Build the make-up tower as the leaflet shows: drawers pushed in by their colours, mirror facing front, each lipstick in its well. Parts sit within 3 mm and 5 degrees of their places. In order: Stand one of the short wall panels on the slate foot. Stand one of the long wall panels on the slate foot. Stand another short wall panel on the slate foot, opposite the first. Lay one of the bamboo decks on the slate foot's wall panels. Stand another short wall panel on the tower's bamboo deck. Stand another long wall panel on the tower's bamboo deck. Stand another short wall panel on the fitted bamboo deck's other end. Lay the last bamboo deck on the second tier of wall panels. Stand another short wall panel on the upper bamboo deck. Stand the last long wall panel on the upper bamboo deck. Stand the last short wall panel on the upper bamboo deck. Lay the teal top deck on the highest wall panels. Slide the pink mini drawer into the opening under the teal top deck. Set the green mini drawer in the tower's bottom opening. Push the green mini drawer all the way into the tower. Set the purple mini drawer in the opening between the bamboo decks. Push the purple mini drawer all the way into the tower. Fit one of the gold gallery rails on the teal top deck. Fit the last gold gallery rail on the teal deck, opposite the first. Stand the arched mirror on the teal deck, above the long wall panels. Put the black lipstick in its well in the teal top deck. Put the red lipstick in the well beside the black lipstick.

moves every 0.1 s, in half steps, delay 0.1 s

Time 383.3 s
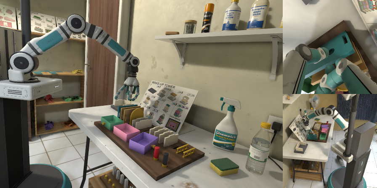C511 R489564524500599488561491422019t500484647i480507593m511514647r490515646l403468640e402457501

R511516433497500524500
R504522459499500517500
R500518482498500510500
hold
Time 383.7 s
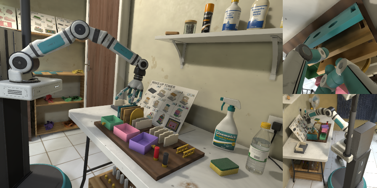C511 R491567509482597486562500422019t500484647i480507593m511514647r490515646l403468640e411466496

hold
hold
R500506497499500498500
R502514496
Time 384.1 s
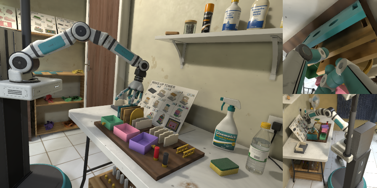C511 R491568508480597485562501422019t500484647i480507593m511514647r490515646l403468640e412467496

R500520497500500497500
R499520498
R497516500
R497510503
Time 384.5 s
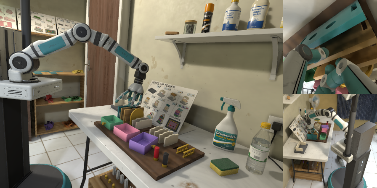C511 R492572508482597485562500422019t500484647i480507593m511514647r490515646l403468640e413468496

R496508501
R496508498
R497506497
R499502498
